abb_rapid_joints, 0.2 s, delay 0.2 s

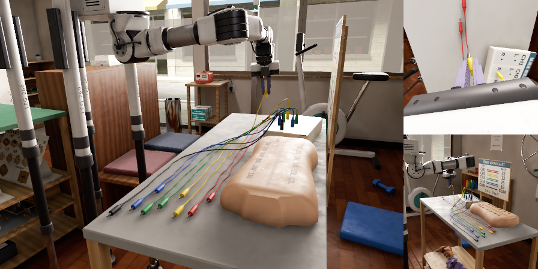R joints 11 97 -92 104 -87 77 -7, 630 367 935, 6 17 -98, 98 18 9, 10. Torso joints 648. Base. Camera 847 -860 1130, -37 88 -30, 92 38 -3
MoveAbsJ [10.7,97.4,-92.0,103.6,-87.3,76.6,-7.4], vmax, fine, tool0;
g_MoveTo 10.3;
Set_torso [648.1];
Set_base [0.0,0.0,0.0];

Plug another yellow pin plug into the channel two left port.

MoveAbsJ [-4.2,104.0,-102.8,80.1,-86.7,96.2,-27.1], vmax, fine, tool0;
g_MoveTo 0.0;
Set_base [-0.2,-0.1,0.0];
